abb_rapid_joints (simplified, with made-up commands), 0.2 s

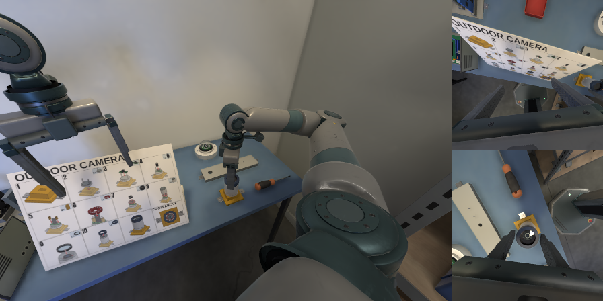R joints 73 74 -63 138 95 -101 -155, 396 -366 107, 0 0 -100, -61 79 0, 68. L joints 113 14 -86 97 -67 97 -95, 522 -20 289, 0 0 -100, 0 -100 0, 128. Torso joints 676. Base. Camera 117 -63 556, 57 -56 -60, -70 -72 0
T_ROB_R: MoveAbsJ [73.3,74.0,-63.2,137.9,94.7,-100.7,-154.6], v10, fine, tool0;
T_ROB_R: g_MoveTo 68.5;
T_ROB_L: MoveAbsJ [112.8,14.0,-85.7,96.9,-66.8,96.7,-94.8], v10, fine, tool0;
T_ROB_L: g_MoveTo 128.0;
Set_torso [676.2];
Set_base [0.0,0.0,0.0];

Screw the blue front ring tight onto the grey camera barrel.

T_ROB_R: MoveAbsJ [73.3,74.0,-63.2,137.9,94.7,-100.7,-155.0], v10, fine, tool0;
Set_base [0.2,-0.2,0.0];
